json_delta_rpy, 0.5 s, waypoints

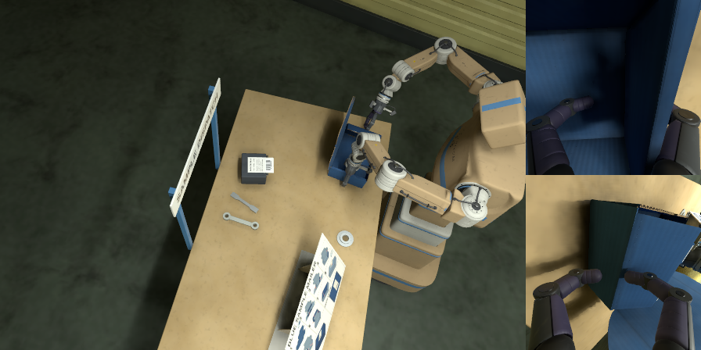R 440 -123 871, 13 71 -69, -13 71 70, 28, tips 0 -23 130, 0 22 130. L 444 116 802, 1 3 -100, -1 100 3, 49, tips 0 33 133, 0 -33 130. Base. Camera 556 1095 2525, 13 -43 -89, -92 -38 6

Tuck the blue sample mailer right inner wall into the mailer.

{"right": {"position": {"x": 0.4, "y": 19.5, "z": -8.5}, "rotation": {"roll": -17.3, "pitch": -1.4, "yaw": -3.6}, "grip": 0.25, "thumb": {"thumb_x": 0.0, "thumb_y": 0.1, "thumb_z": 0.0}, "index": {"index_x": 0.0, "index_y": 2.8, "index_z": 1.9}}, "left": {"position": {"x": -3.1, "y": 3.2, "z": -12.0}, "rotation": {"roll": 1.7, "pitch": 0.4, "yaw": -0.1}, "grip": 0.42, "thumb": {"thumb_x": 0.0, "thumb_y": -2.2, "thumb_z": -0.8}, "index": {"index_x": 0.0, "index_y": -5.6, "index_z": 7.4}}, "base": {"forward": 0.0, "left": 0.1, "turn_left": 0.0}}
